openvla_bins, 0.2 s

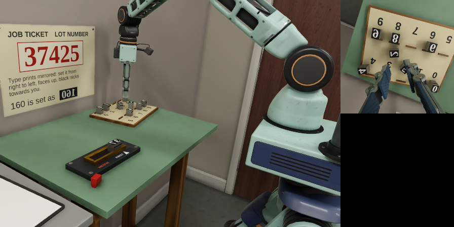R -176 -87 1080, -11 94 33, 17 35 -92, 32. Base. Camera 377, 10 -94 -33

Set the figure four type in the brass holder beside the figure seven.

125 118 164 126 148 134 58 128 128 128
